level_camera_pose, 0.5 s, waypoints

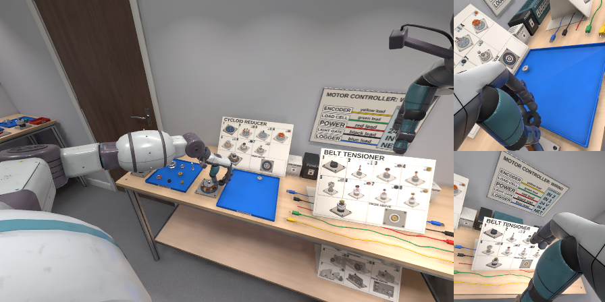R 400 180 365, 0 100 0, 66 0 75, 119, tips 21 -13 152, 30 130 154, 6 130 155. L -25 572 655, 0 100 1, -87 1 -49, 27, tips 21 -31 153, 34 -78 155, 9 -80 154. Camera 663, 0 53 85, 100 0 0
R600545341500600500566500575119t500500500i500500500m500500500 L494643414500600501413501451027t500500500i500500500m500500500

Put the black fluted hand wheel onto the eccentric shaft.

L477646423501600501410501456012t501489498i499506498m500503499
